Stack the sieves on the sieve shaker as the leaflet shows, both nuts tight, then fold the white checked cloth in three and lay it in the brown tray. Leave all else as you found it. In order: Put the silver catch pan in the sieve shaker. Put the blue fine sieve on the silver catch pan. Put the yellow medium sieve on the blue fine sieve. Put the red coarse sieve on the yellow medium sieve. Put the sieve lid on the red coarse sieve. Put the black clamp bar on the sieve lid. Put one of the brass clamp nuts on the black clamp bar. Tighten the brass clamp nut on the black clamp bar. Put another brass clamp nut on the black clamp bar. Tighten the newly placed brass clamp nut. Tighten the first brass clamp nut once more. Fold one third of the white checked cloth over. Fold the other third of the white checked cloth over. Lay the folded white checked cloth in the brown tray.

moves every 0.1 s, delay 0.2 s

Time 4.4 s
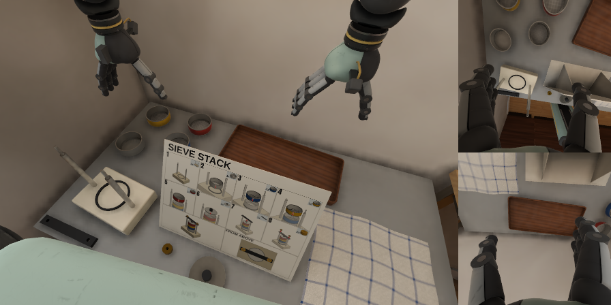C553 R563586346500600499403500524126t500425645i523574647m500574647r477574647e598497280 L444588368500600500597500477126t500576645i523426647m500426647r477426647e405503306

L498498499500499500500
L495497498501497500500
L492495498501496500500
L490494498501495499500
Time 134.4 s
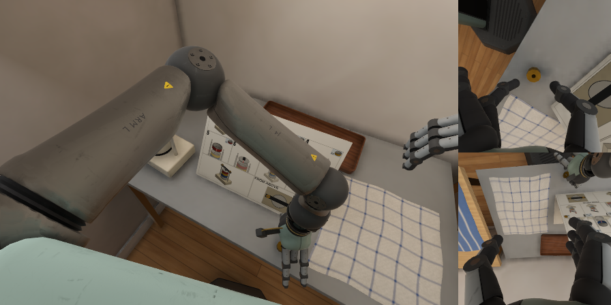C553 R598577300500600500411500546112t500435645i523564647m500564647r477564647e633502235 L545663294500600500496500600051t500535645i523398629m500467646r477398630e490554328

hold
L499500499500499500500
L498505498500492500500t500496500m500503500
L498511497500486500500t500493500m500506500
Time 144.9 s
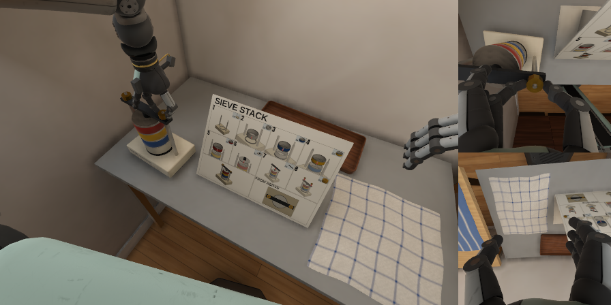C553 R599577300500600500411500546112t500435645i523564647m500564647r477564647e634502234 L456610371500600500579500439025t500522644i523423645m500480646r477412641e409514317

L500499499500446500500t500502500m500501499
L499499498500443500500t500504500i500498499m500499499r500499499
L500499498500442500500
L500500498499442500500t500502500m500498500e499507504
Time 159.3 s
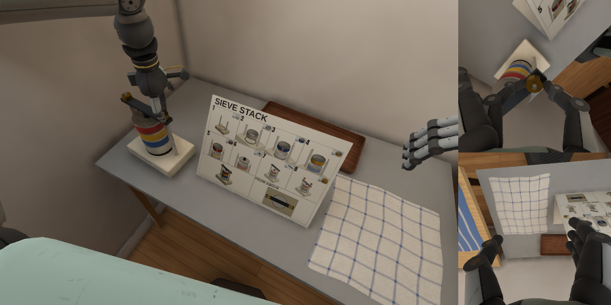C553 R598578300500600500411500546112t500435645i523564647m500564647r477564647e633502235 L457610371500600500511500401028t500523645i523397629m500478647r477401632e405524320

L500499499501546500500i500506505r500506504
L500499499501556500500t500484494i500506505m500522491r500506504e505492499
L501499498501557500500i500506505r500507504
L501499498501557500500i500507505r500507504
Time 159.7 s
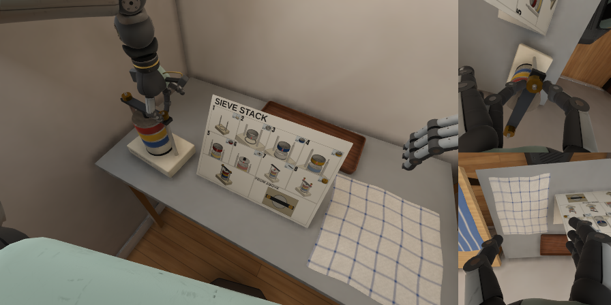C553 R598578300500600500411500546112t500435645i523564647m500564647r477564647e633502234 L457611371500600500476500403024t500522644i523403634m500480646r477406636e406523320

L501499499500558499500r500507504e506491499
L501499499500558499500r500507504
L502498498501558500500i500502501r500507504
L502499498501558500500i500502501r500507503e506491499
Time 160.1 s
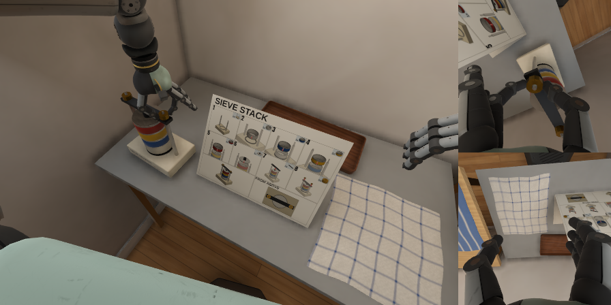C553 R599577300500600500411500546112t500435645i523564647m500564647r477564647e634502234 L457610371500600500406500465023t500522644i523411640m500481646r477414641e407519319

L502499498500559500500i500502501e504495500
L502498497500559500500i500503502
L502499497500558499500e501500501
L502499497500557499500e500503502
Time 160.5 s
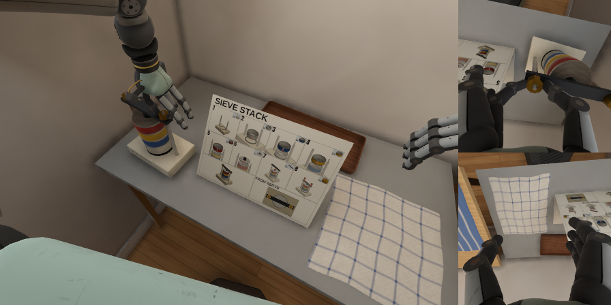C553 R599577300500600500411500546112t500435645i523564647m500564647r477564647e634502234 L456610371500600500408500540023t500522644i523413641m500481646r477422645e409516318

L501498497501557500500
L501499497501557500500e501502501
L502499497500559500500
L501498497500558499500
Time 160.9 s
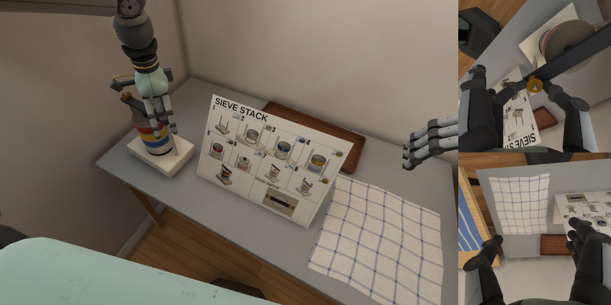C553 R599577300500600500411500546112t500435645i523564647m500564647r477564647e634502234 L456610371500600500482500598023t500522645i523415643m500481646r477422645e408516317

L501498497500557499500e500503502
L501499497500558500500
L501499497501559500500e502502503
L501498497501558500500
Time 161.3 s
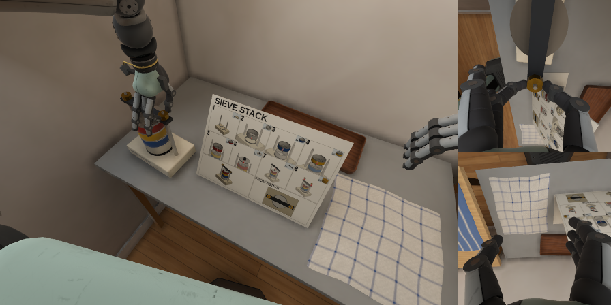C553 R599577300500600500411500546112t500435645i523564647m500564647r477564647e634502234 L456610371500600500564500577023t500522644i523415643m500481646r477422645e408516317

L500499498500557500500
L500499498500558500500e502504503
L501498498500557500500t500488496i500499499m500516494
L500499498500558499500t500496499i500499500m500506499
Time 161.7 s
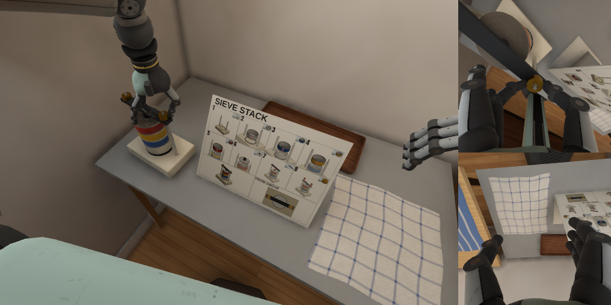C553 R598577300500600500411500546112t500435645i523564647m500564647r477564647e634502234 L456611371500600500599500511023t500522644i523415643m500481646r477422645e408515317

L500499498501549499500t500501500i500499500m500501500
L500499498500510500500t500501500i500501500m500500499
L500499498500466500500t500501500m500500499
L500500498500446500500t500502500i500499499m500500499
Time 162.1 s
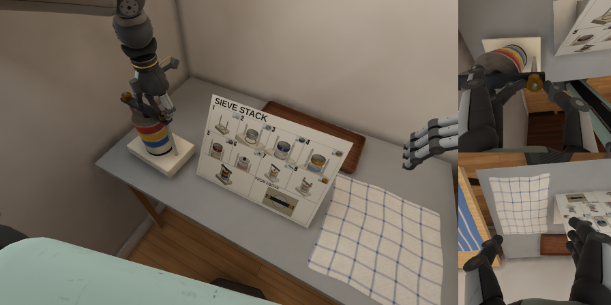C553 R598577300500600500411500546112t500435645i523564647m500564647r477564647e633502234 L456610371500600500575500434026t500523645i523414642m500479647r477422645e408515317

L499499498499442500500t500504500m500499500r500498499e498508503
L499499498499443500500t500504500i500492495m500497500
L500499498500443500500i500492495r500497499
L500500498500442501500i500487491r500487493
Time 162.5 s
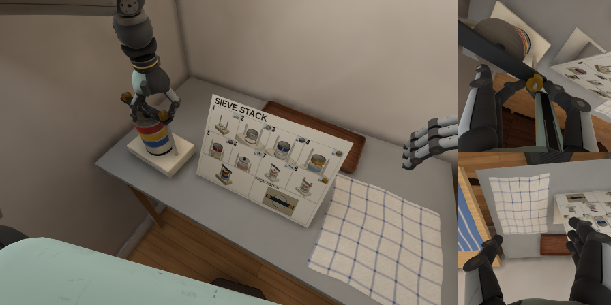C553 R599577300500600500411500546112t500435645i523564647m500564647r477564647e633502234 L456610371500600500600500505030t500525645i523419645m500477646r477422644e407518318

L500499499499443501500i500489493r500484491e501506504
L501499499499442500500t500501500i500484488m500499500r500484490
L501499499500442500500i500488491r500488491e502499501
L500500499500443500500i500493495r500492494e503497500
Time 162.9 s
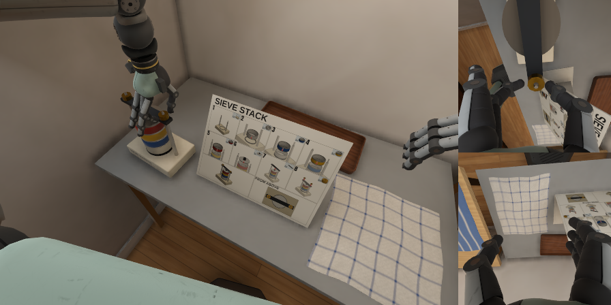C553 R598577300500600500411500546112t500435645i523564647m500564647r477564647e633502234 L456610370500600500559500580035t500527645i523410639m500475646r477408637e406522319

L500499499500442500500i500496497r500495496
L500499499499443500500i500496496e503498501
L500499499499443500500
L501499499500443501500i500497497e502502502
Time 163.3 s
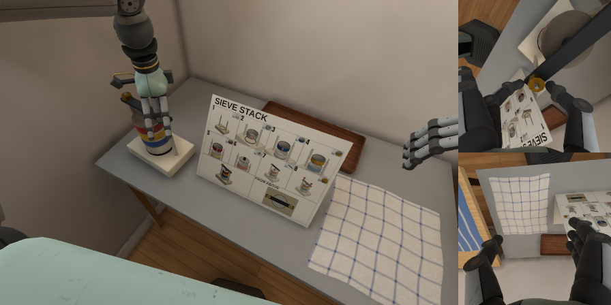C553 R598577300500600500411500546112t500435645i523564647m500564647r477564647e633502235 L457610370500600500487500599036t500528645i523401632m500474646r477398630e405522319

L500500499500442500500i500497498r500499499e503498501
L500499500500443500500
L500498499499443500500i500497497e502503503
L500499499499443500500e503499501
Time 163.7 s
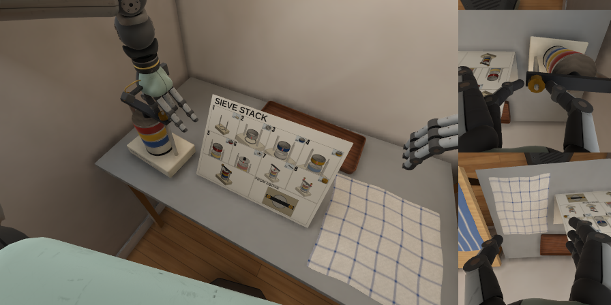C553 R598577300500600500411500546112t500435645i523564647m500564647r477564647e633502234 L457611371500600500411500545036t500528645i523400631m500474646r477398630e406521319

L500499500500442500500e503498501
L499499499500443500500
L499499499499442500500e503499501
L499500500499443500500e504497501
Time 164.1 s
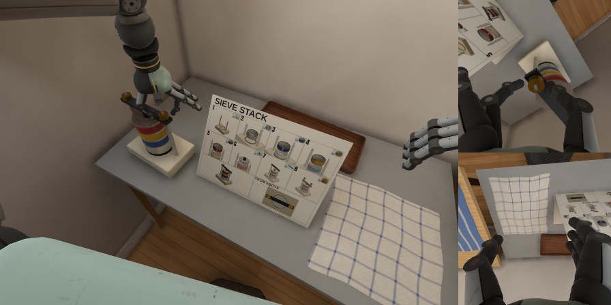C553 R598578300500600500411500546112t500435645i523564647m500564647r477564647e633502234 L457610371500600500408500461036t500528645i523398629m500474646r477399630e406521319

L499499500500442500500t500499500
L499500498500442500500t500495500m500504500e498507502
L499500498500446500500e502502502
L500499499500467500500t500495500
